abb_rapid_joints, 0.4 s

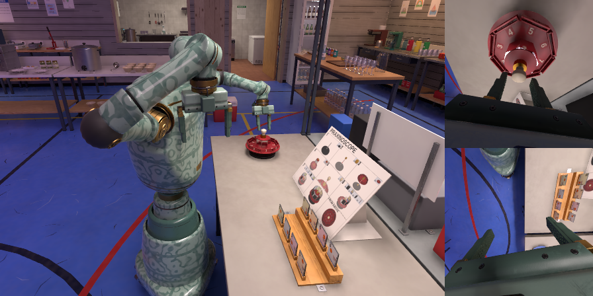R joints 169 73 -117 114 -127 161 -149, 323 -374 420, 2 0 -100, 85 53 1, 110. L joints 82 94 -80 119 125 -79 -18, 392 390 152, 17 -33 -93, 89 46 0, 48. Torso joints 295. Base. Camera 550 -1024 715, -24 87 -44, 96 27 0
T_ROB_R: MoveAbsJ [168.6,73.1,-117.2,114.1,-126.9,161.1,-148.7], vmax, fine, tool0;
T_ROB_R: g_MoveTo 110.0;
T_ROB_L: MoveAbsJ [82.4,93.8,-79.6,119.0,124.6,-79.4,-17.9], vmax, fine, tool0;
T_ROB_L: g_MoveTo 48.0;
Set_torso [295.3];
Set_base [0.0,0.0,0.0];

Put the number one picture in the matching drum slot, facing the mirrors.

T_ROB_R: MoveAbsJ [168.5,73.1,-117.1,114.1,-126.9,161.0,-148.7], vmax, fine, tool0;
T_ROB_L: MoveAbsJ [87.2,88.5,-70.0,116.6,138.9,-99.9,-14.8], vmax, fine, tool0;
T_ROB_L: g_MoveTo 30.0;
Set_base [0.0,0.2,0.0];
